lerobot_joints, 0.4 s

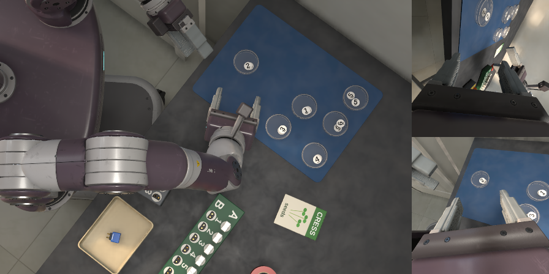R joints -4 14 43 95 -100 -50 -143, 439 5 95, 13 76 -63, 98 -18 0, 72. L joints 20 -17 70 122 114 56 103, 345 114 82, 61 -58 -54, 49 -26 84, 74. Torso joints 609. Base. Camera 387 -253 1326, -1 14 -99, 100 6 0
{"right_j1.pos": -3.8, "right_j2.pos": 14.4, "right_j3.pos": 43.0, "right_j4.pos": 94.6, "right_j5.pos": -100.0, "right_j6.pos": -49.9, "right_j7.pos": -143.2, "right_grip.pos": 76, "left_j1.pos": 20.2, "left_j2.pos": -17.4, "left_j3.pos": 70.4, "left_j4.pos": 122.3, "left_j5.pos": 113.6, "left_j6.pos": 55.7, "left_j7.pos": 103.3, "left_grip.pos": 78, "t1.pos": 609.4, "forward.pos": 0.0, "left.pos": 0.0, "turn_left.pos": 0.0}

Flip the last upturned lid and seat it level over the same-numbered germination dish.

{"done": true}
